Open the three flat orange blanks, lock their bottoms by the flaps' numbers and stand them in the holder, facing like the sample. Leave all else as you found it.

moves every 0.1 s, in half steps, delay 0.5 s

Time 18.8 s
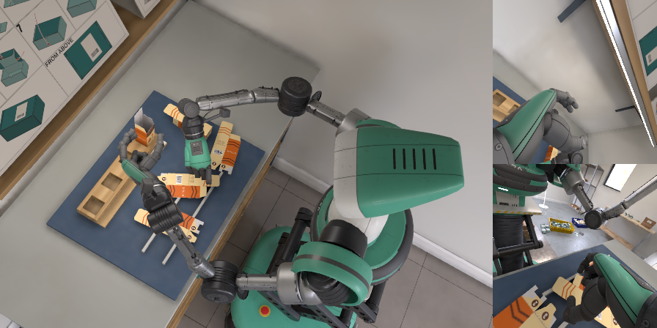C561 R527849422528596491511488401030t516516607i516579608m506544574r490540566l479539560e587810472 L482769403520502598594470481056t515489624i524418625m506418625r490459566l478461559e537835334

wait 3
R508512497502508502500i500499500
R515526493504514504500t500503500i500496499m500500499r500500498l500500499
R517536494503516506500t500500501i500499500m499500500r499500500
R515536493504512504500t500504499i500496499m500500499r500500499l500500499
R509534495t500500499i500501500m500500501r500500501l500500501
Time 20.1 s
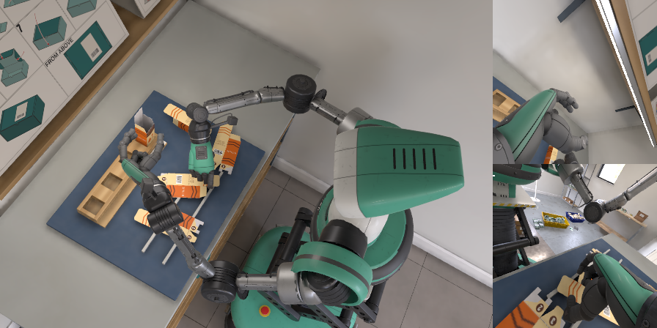C561 R530856421525597491501491400027t516517608i516576607m506544574r490540566l479539559e592814477 L482769403520502598594470481056t515489624i524418625m506418625r490459566l478461559e537835334

hold
hold
hold
R502498500t501506500i500495501
Rt502512500i501489501
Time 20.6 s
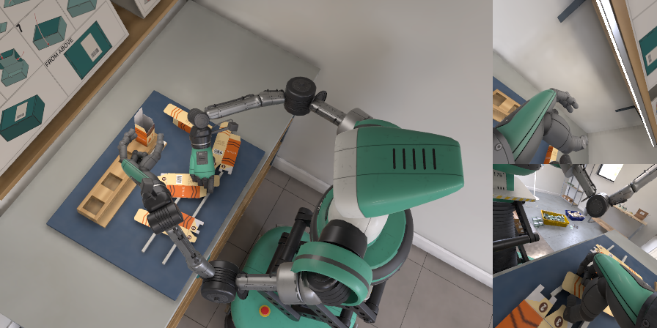C561 R530862420525597491501491400028t516517607i516577607m506544575r490540566l478539560e593816477 L482769403520502598594470481056t515489624i524418625m506418625r490459566l478461559e537835334

R500498500t501510500i501491501
Rt500500499i500500499m500500498r500500499l500500499
Rm500500497r500500497l501500498
Rm500500497l501500497
Rt500501500i500498500m500500498
Ri500498500m500500498r500501498l500501498
hold
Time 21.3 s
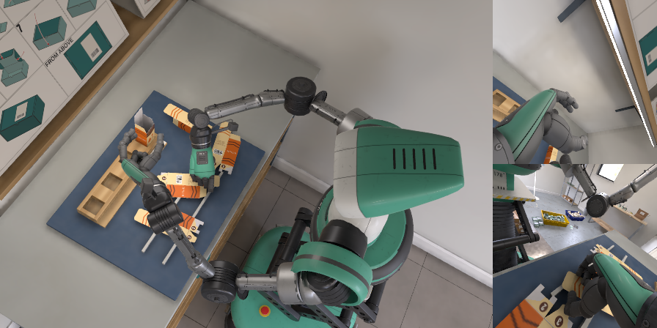C561 R530862421524597491501491400018t517524608i516571609m506544575r490540566l478539560e593816477 L482769403520502598594470481056t515489624i524418625m506418625r490459566l478461559e537835334

hold
hold
hold
hold
hold
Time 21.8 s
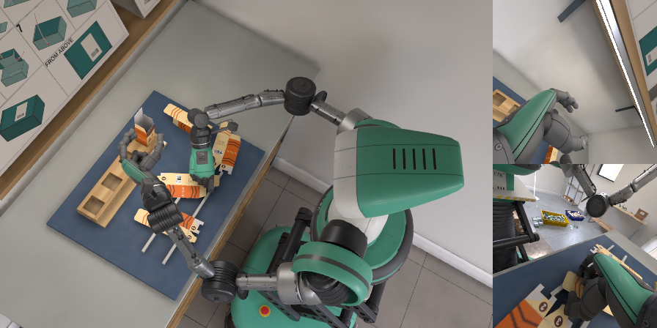C561 R530862421525597491501491400019t517523606i517571608m506544571r490540563l479539557e593816477 L482769403520502598594470481056t515489624i524418625m506418625r490459566l478461559e537835334

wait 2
R500490500
R500482500 L502498498
R500472500
R502464500e501480506 L504498498
R500446500500502502500e499472508 L504498498498498500500
R498434500500502504500e499470508 L506496497496496502500
R482434496496510522500e514476520 L508496497496494502500
R462440494492520541500 L508496499494492501500
